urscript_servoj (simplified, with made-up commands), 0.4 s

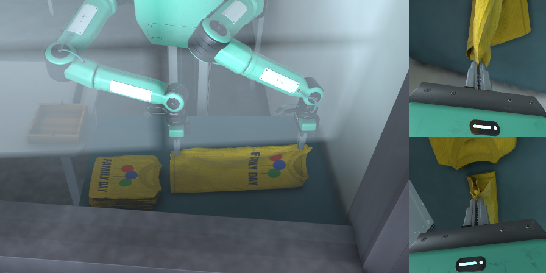R joints 80 11 -98 97 -110 79 -12, 525 64 161, 14 4 -99, -97 -20 -14, 3. L joints 100 -17 121 121 106 62 -6, 431 476 172, 13 4 -99, -97 -19 -14, 4. Torso joints 684. Base. Camera 1554 274 1230, -72 -8 -69, -14 99 3
right: servoj([1.3883, 0.1940, -1.7141, 1.7009, -1.9186, 1.3806, -0.2152])
right: rq_move(248)
left: servoj([1.7367, -0.3005, 2.1055, 2.1166, 1.8526, 1.0769, -0.1130])
left: rq_move(247)
set_torso([0.684])
set_base([0.000, 0.000, 0.0000])

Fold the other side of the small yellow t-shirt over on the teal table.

right: servoj([1.3571, 0.2106, -1.7673, 1.7957, -2.0524, 1.3523, -0.1160])
right: rq_move(250)
left: servoj([1.6863, -0.2794, 2.1631, 2.1845, 2.0544, 1.0872, -0.2620])
left: rq_move(252)
set_base([0.000, 0.000, -0.0004])
